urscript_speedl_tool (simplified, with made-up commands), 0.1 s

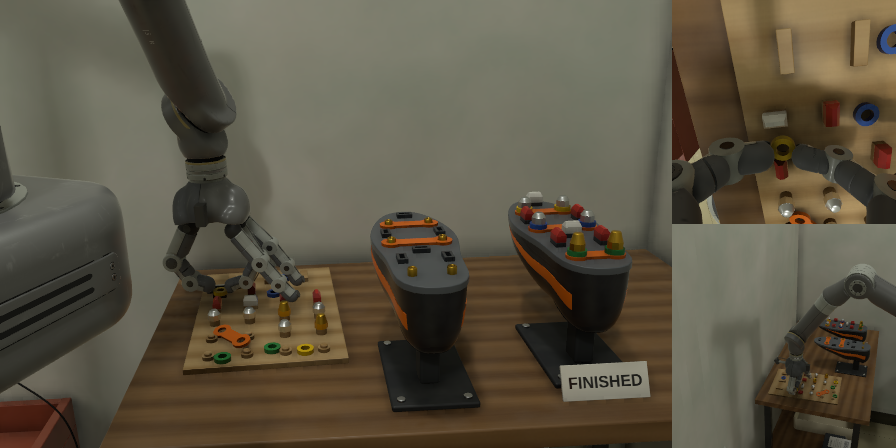R -189 397 949, 3 100 0, 100 -3 -7, 14, tips 0 -20 158, 30 113 166, 0 17 160, -30 113 167. Base. Camera 427, -1 30 95, 100 3 0

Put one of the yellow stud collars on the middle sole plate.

speedl(in_tool([-0.016, 0.081, -0.164, 0.00, 0.00, 0.00]), a=5)
rq_move(255)
set_thumb([0.000, 0.000, 0.000])
set_index([0.000, 0.000, 0.000])
set_middle([0.000, 0.000, 0.000])
set_ring([0.000, 0.000, 0.000])
set_base([0.000, 0.000, 0.00])
